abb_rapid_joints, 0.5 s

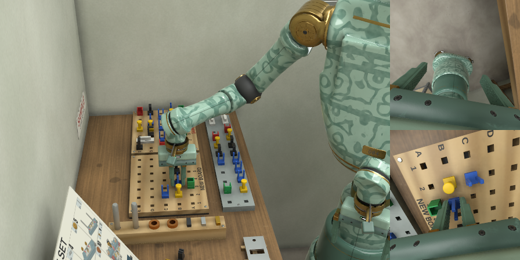R joints -6 35 19 91 73 -113 -14, 300 -518 847, 0 0 -100, 59 -81 0, 21. L joints 14 -3 -35 102 65 -149 98, 346 42 899, 0 0 -100, 0 -100 0, 110. Torso joints 440. Base. Camera 1315 165 1774, -73 -45 -52, -52 85 0
T_ROB_R: MoveAbsJ [-6.3,34.7,18.7,90.6,72.7,-112.6,-14.3], vmax, fine, tool0;
T_ROB_R: g_MoveTo 20.9;
T_ROB_L: MoveAbsJ [14.4,-3.2,-35.4,102.1,65.4,-149.2,98.2], vmax, fine, tool0;
T_ROB_L: g_MoveTo 110.0;
Set_torso [440.3];
Set_base [0.0,0.0,0.0];

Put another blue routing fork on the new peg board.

T_ROB_R: MoveAbsJ [-5.9,34.2,18.0,88.7,70.7,-110.1,-16.3], vmax, fine, tool0;
T_ROB_R: g_MoveTo 0.0;
Set_base [0.0,0.1,0.0];
